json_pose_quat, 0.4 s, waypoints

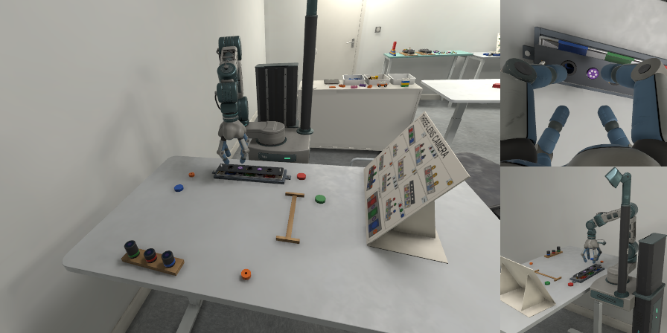R 339 -106 96, 0 0 -100, 53 85 0, 66, tips 0 -42 157, 43 0 157, 0 43 157, -43 0 157. Base. Camera 1165 189 568, -82 -23 -52, -23 97 -7
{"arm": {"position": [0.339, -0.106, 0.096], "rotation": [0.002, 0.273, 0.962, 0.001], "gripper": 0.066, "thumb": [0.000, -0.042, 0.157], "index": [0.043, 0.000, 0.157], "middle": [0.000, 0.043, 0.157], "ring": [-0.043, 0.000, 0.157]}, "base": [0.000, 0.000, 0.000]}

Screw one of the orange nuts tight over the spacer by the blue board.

{"arm": {"position": [0.355, -0.203, 0.082], "rotation": [0.001, 0.082, 0.997, -0.002], "gripper": 0.044, "thumb": [0.000, -0.031, 0.156], "index": [0.030, 0.000, 0.155], "middle": [0.000, 0.029, 0.156], "ring": [-0.029, 0.000, 0.156]}}
